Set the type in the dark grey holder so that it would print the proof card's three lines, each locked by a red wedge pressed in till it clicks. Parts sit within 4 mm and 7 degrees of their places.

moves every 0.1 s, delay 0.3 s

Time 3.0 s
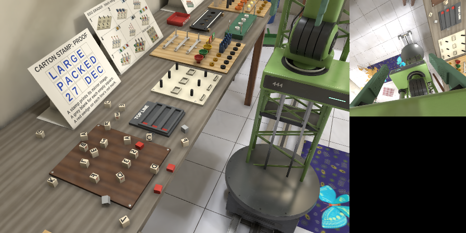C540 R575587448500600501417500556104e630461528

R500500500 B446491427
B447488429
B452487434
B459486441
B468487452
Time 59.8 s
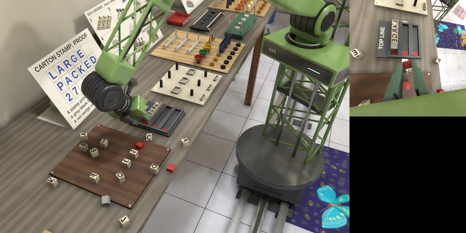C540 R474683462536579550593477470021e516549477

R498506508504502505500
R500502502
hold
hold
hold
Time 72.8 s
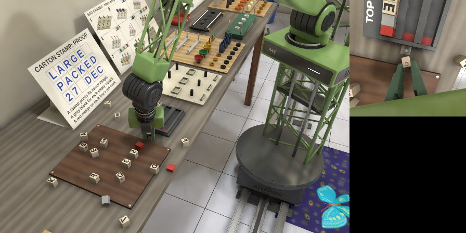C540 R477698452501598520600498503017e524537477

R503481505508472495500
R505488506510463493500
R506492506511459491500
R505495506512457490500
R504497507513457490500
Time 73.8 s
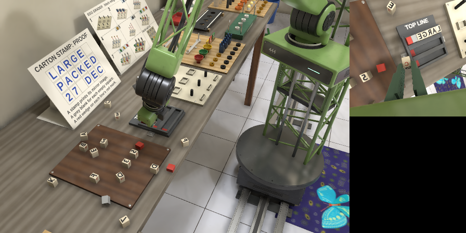C540 R480684457489590543547467582017e534531472

R505498506516460486500
R505498506517460486500
R505499506517460485500
R505499506518461485500
R504499505519461486500
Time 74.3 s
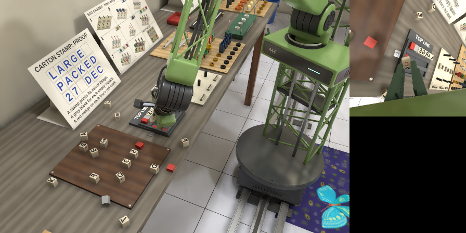C540 R483683461471580553464440571017e540531466

R504500504520462486500
R505500506520462486500
R505500506521462486500
R505501505521462486500
R505503504522463487500
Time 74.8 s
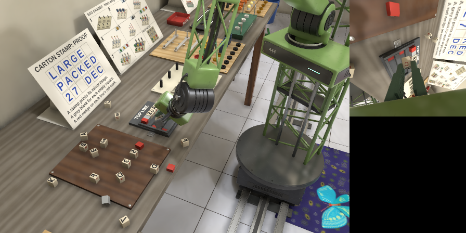C540 R485683463454572552420441512017e544530463

R505505505523463488500
R505507504522464489500
R504508504521467490500
R503507504516476492500
R502505502510484495500
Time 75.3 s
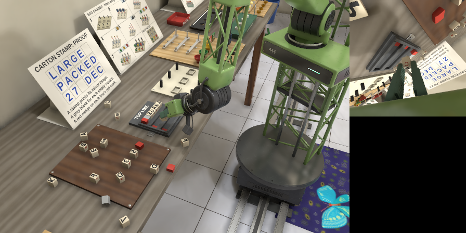C540 R488684466436565541432477430017e546531460

R501502501505492498500
hold
hold
hold
R500500500
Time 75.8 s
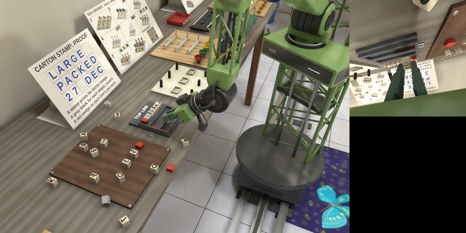C540 R489687468430564532458500409017e545532460

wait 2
R500502500500500499500
R500505500499500498500
R500510501499500497500
R500513501499500497500
R499514500
R500513500
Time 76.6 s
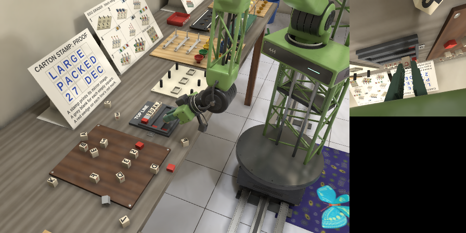C540 R489688468431565532458500409017e544533460

R500510500
R500505499
R500502500
hold
hold
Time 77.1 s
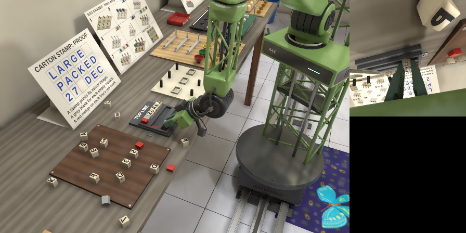C540 R489695468433567532458500409017e541538458

R500500500
hold
hold
hold
R500500500500500500510
R500500500500500500508
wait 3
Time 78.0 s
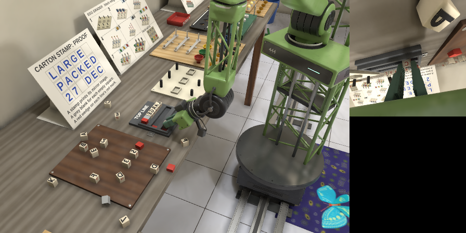C540 R489695468433567532458500409021e541538458

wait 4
R500500501
hold
hold
hold
R500495499
R500488499
R499478500499502500500
R497473502498506500505
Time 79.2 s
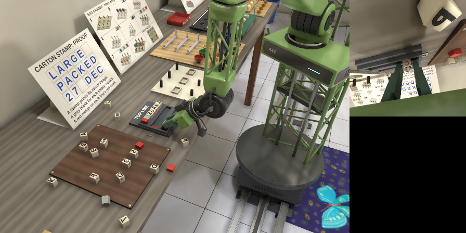C540 R489695468433567532458500409025e541537459

R490478505494516500500
R483487507490526501500
R478495509487534501500
R477499510486538501500
R475501510484541502500
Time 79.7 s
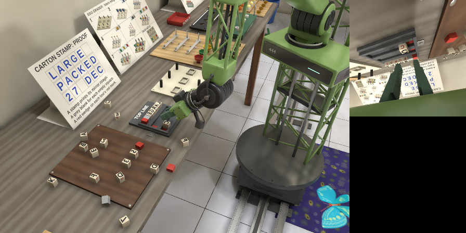C540 R486684469438569538444495418030e543528466

R474501510483542502500
R474500510482543503500
R473501510481544503500
R472503509480545504500
R472504509480545504500
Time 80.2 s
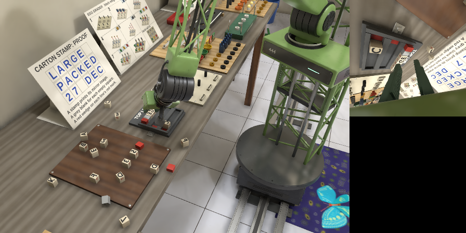C540 R473683474470581550405477480030e531529477

R472506508480545505500
R471508508479544505500
R472511508479543506500
R473514508480541506500
R477515506484534504500
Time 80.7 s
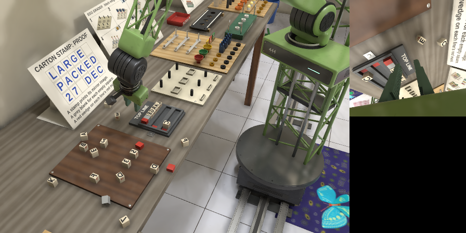C540 R459685478497594533421477557030e519531492

R483512505488524503500
R491508503493513502500
R498503501497505501500
hold
hold
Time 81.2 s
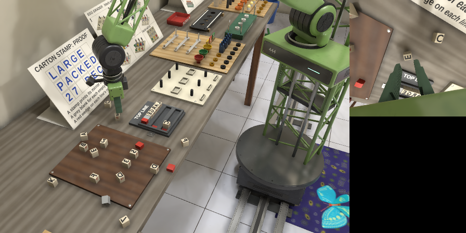C540 R446692481500600501478499598030e508535508

hold
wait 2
R500504500
R500509500
R500516500500499500500
R500519500
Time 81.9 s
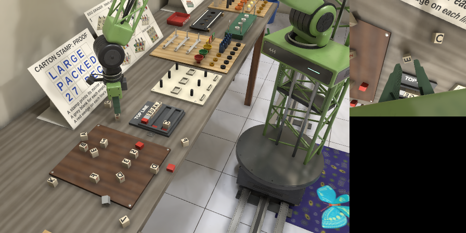C540 R446692482500600500480500598030e508535508

R500516500
R500511500
R500505500
R500502500
hold
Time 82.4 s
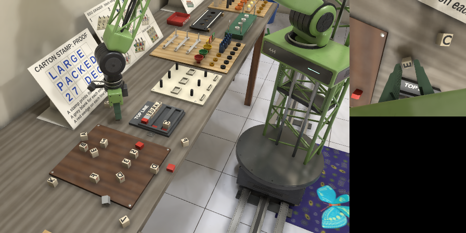C540 R446699481500600500480500598030e504540507

R500500500500500500481
hold
hold
hold
hold
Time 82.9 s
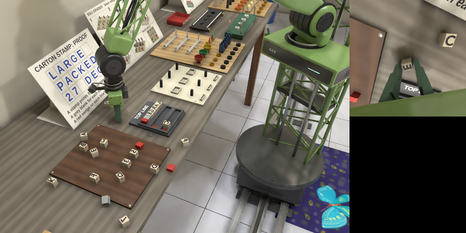C540 R446701481500600500480500598022e504541507

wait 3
R500494500
R500488500
R503478500500498500500
R508472499500496500500
R520469496500489500500
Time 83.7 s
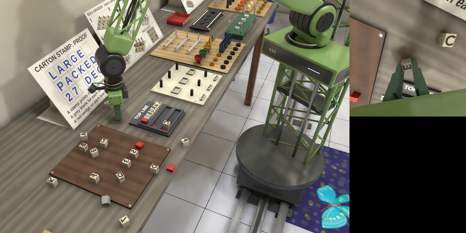C540 R446699481500600500480500598021e505539507

R533473493501482500500
R545482490501475500500
R554490488500471499500
R558497488500468499500
R558501488500468500500
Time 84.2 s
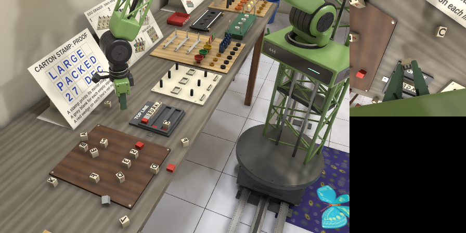C540 R454687480499600500464500593021e513528507

R555508489500470500500
R548512490500473499500
R535514493500480499500
R522512496500488499500
R510507498
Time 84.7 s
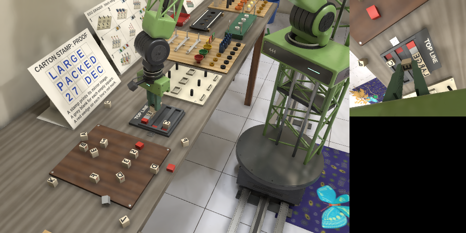C540 R486686474499600500417499556021e528518497

R503502499500499500500
hold
hold
hold
R500502500
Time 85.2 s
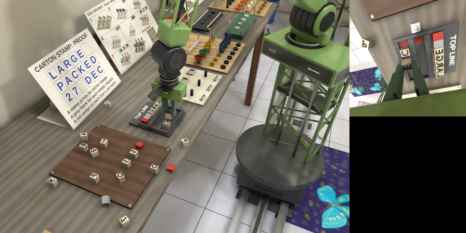C540 R494690472500600500409500542021e529519494

R500505500
R500509499
R499512499
R499513499
R499513499
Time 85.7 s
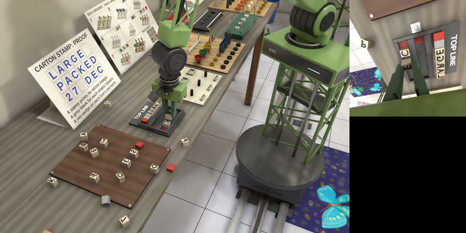C540 R494692472500600500409500542021e529520494

R500509499
R500506500
hold
R500501500
hold
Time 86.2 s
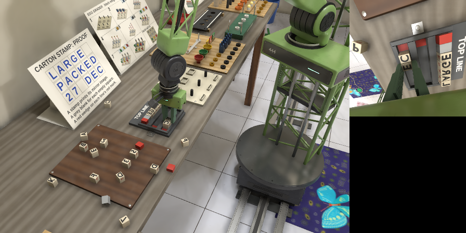C540 R494698472500600500409500542021e525525492

hold
R500500500500500500510
R500500500500500500509
hold
hold
hold
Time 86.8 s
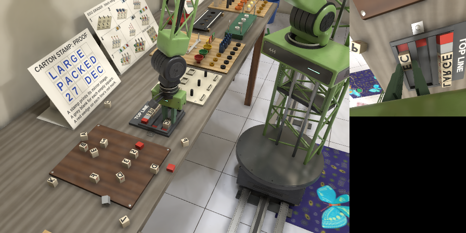C540 R494698472500600500409500542030e525525491

hold
R500494500
R500488499
R499479495
R497476488500499500500
R495479474
R492486459500498500500
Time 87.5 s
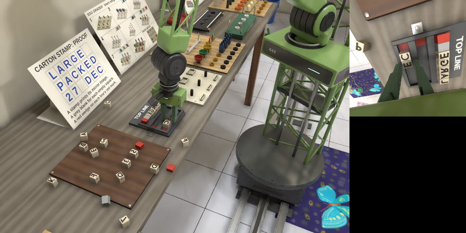C540 R494695471500600500409500542030e526523492

R489493447500498500500
R488497441500498500500
R488500438500498500500
R488503438500498500500
R488506441500498500500
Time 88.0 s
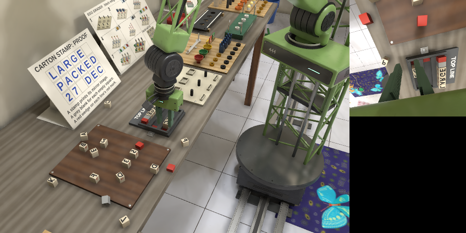C540 R490686452500600500408500540030e533520486

R489508446499498500500
R492508459
R495506474499499500500
R497503488
hold
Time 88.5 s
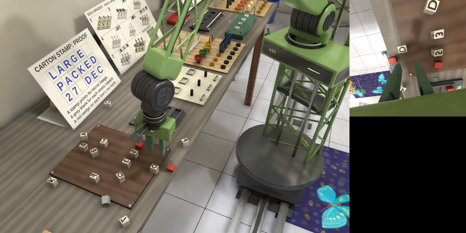C540 R484689421500600500407500537030e535532470

hold
hold
hold
hold
hold
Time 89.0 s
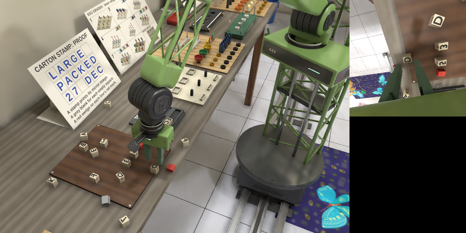C540 R483690416500600500407500536030e535536466

R500505500500501500500
R500509500500502500500
R500515500500503500500
R500518500
R500517500
R500512500500501500500
R500505500
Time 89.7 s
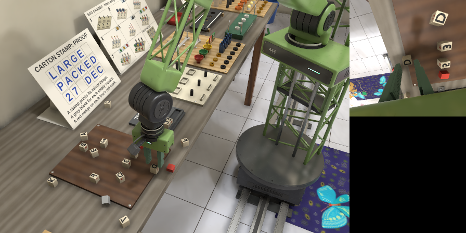C540 R483695416500600500408500539030e533540464

hold
R500500500
R500500500500500500481
R500500500
hold
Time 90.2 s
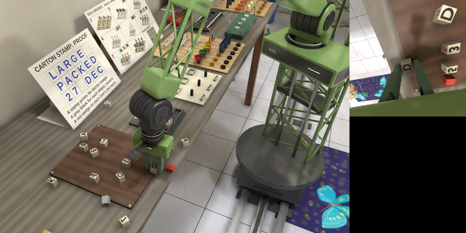C540 R483699416500600500408500540030e532542463

hold
hold
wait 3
R500495500
R500488501
R501479503
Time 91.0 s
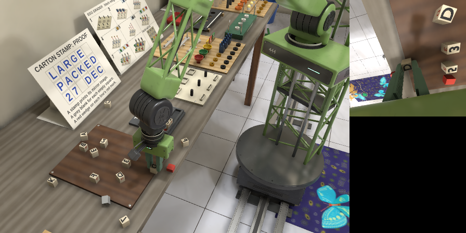C540 R483699416500600500408500540021e532542463

R502474508
R504473520
R507476533
R510484546
R512491553501501500500
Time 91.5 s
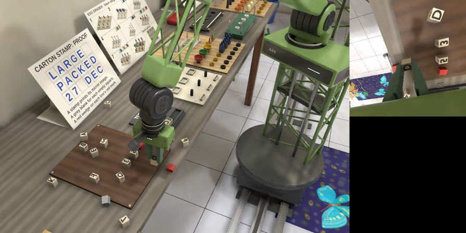C540 R484688420500600500408500540021e535533468

R512496556
R513498557
R513501557500501500500
R513504556
R511510553
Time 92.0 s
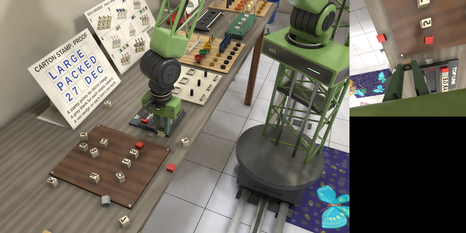C540 R489683445500600500409500541021e536522481

R510515547501501499500
R508515534
R505511521
R502506510
hold
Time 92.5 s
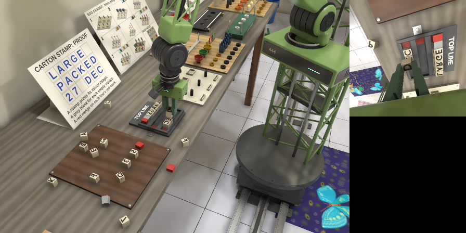C540 R495688474500600500409500542021e530517496

hold
R501500500
hold
R500500500
hold
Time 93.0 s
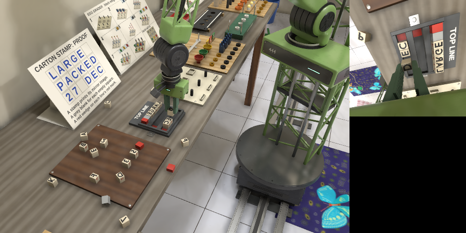C540 R496690476500600500409500542021e529518497

hold
R500502500
R500505500
R500509499
R499512499
R499513499
R499513499
